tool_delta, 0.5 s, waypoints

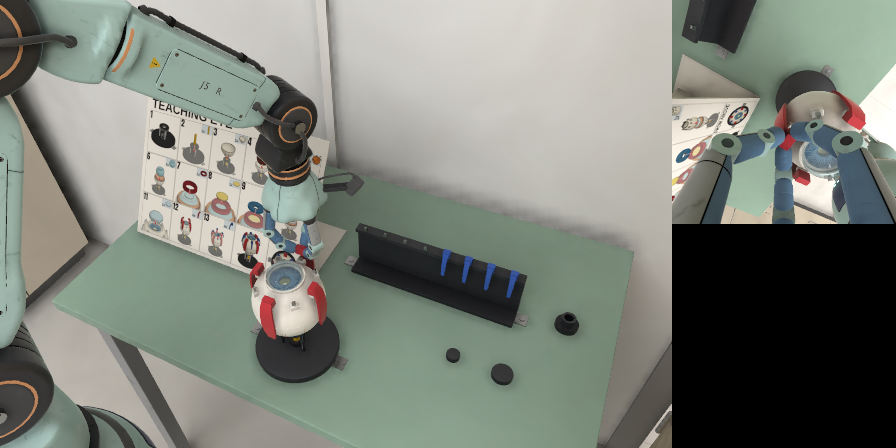R -90 638 613, 1 100 3, -45 3 -89, 11, tips 0 -8 145, 14 8 146, -15 8 146. Base. Camera 1646, -4 70 72, 100 6 0

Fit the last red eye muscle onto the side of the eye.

R499502502505499499489t500502499i486498494m513497494
